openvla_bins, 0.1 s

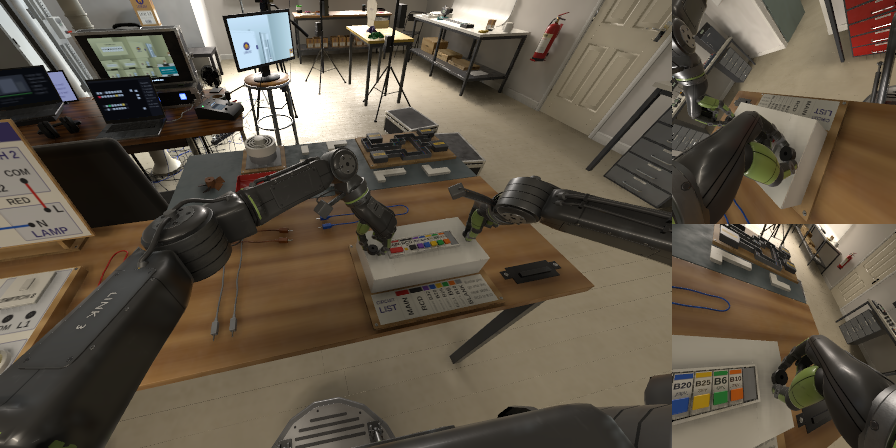R 346 22 622, -1 69 72, 40 -66 64, 9, tips 15 30 124, 18 64 125, 7 45 62, -10 43 56, -22 41 51. L 91 60 588, 0 69 73, -90 -32 30, 10, tips 17 -29 124, 17 -63 125, 6 -45 63, -10 -42 56, -22 -42 51. Camera 564, 0 -69 -73

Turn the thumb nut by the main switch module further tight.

128 128 128 128 139 139 0 128 128 128 128 128 128 128 128 128 128 128 128 128 128 128 128 128 128 129 136 136 0 128 128 128 128 128 128 128 128 128 128 128 128 128 128 128
